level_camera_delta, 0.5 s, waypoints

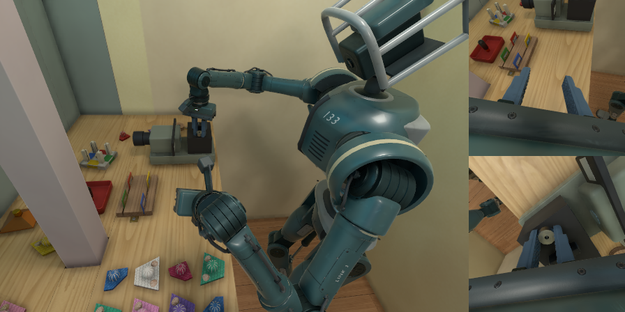R -97 488 791, -1 100 1, -96 -1 28, 22. L -71 432 417, -37 54 76, 93 28 25, 50. Base. Camera 1547, 4 60 80, 100 -7 0

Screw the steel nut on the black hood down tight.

R500500500500496500512 L500500500 B500500500
